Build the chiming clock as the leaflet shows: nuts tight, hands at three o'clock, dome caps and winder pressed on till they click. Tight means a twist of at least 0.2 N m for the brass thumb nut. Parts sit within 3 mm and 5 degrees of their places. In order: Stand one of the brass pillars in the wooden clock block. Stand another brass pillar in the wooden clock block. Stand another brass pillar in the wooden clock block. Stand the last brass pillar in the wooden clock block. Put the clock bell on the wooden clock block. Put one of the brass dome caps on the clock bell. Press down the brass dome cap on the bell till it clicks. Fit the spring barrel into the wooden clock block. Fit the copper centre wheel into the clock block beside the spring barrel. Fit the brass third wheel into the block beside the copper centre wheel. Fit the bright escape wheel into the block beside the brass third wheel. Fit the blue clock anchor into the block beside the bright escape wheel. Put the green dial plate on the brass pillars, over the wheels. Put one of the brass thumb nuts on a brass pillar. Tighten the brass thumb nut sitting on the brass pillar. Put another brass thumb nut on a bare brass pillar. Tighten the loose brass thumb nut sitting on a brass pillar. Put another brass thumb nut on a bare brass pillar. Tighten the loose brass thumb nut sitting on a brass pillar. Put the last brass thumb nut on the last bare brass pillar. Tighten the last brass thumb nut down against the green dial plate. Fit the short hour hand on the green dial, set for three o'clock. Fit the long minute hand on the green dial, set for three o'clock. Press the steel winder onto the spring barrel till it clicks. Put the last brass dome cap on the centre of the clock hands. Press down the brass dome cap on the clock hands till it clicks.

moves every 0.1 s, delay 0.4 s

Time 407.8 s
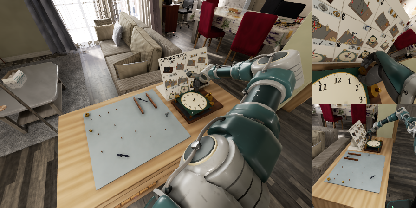C548 R571641414500600501511499599030t515524625i524569626m506569625r490540566l478539559e584550320 E451547

R499499514
R505499512t499509498
R511498508t498507498
R514498504
R515498498t497501500
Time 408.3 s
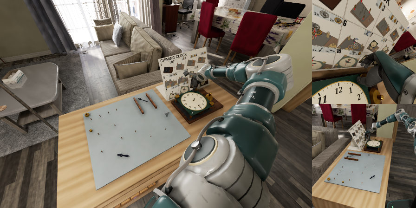C548 R568641420501600505511495599035t516519625i524569626m506569625r490540566l478539559e582554322 E451547

R512499492t499497501
R509499487
R505499485t500495501
R499500483t500493501
R493501483t500491502
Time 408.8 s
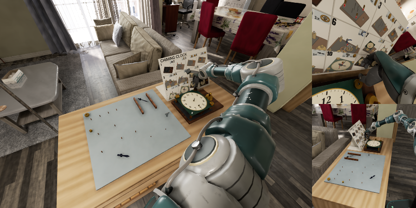C548 R573641424501600505511495599025t515529623i524569626m506569625r490540566l478539559e581556323 E451547

R487501486t501490502
R484500491t503491502
R482499498t505495501
R483499505t504500500
R488500510t504503500
